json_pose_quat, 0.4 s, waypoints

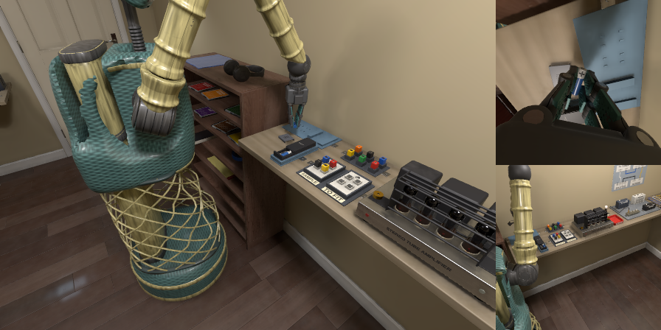R 614 -149 71, 1 0 -100, 98 -22 1, 14. Base. Camera 176 -1065 548, 20 79 -58, 97 -26 -2
{"arm": {"position": [0.614, -0.149, 0.071], "rotation": [0.001, 0.781, 0.625, 0.004], "gripper": 0.014}, "base": [0.000, 0.000, 0.000]}

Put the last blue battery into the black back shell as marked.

{"arm": {"position": [0.578, -0.193, 0.073], "rotation": [0.001, 0.554, 0.832, 0.003], "gripper": 0.012}}
